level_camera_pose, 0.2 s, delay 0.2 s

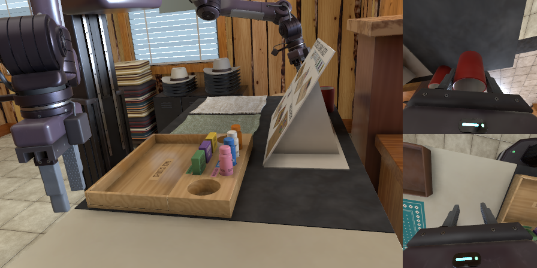R -213 213 410, 0 100 0, 0 0 100, 50. L 398 242 1263, 28 94 -20, 58 0 82, 64. Base. Camera 341, -3 33 95, 100 9 0
R447553352500600500500500600050 L599561566528594480558500582064 B500500500

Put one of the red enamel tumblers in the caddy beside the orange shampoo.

L580559562528594480558500582059
